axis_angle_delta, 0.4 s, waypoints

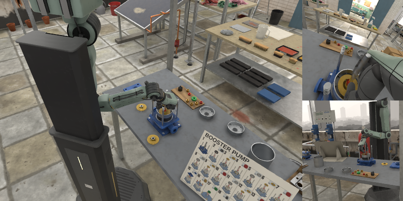R 304 -304 144, 18 19 -97, 65 -76 -3, 16, tips 22 31 128, 23 81 130, 8 53 86, -13 49 76. Base. Camera -666 -529 1049, 72 23 -65, 31 -95 0

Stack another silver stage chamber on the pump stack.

position: 0.1 -0.2 9.5; rotation: 0.88 0.37 0.29 0.2; gripper: 3.6; thumb: -0.3 -1.5 1.2; index: -0.3 1.2 0.9; middle: 0.0 -0.1 0.3; ring: 0.0 -0.1 0.2
base: 0.0 0.0 0.0
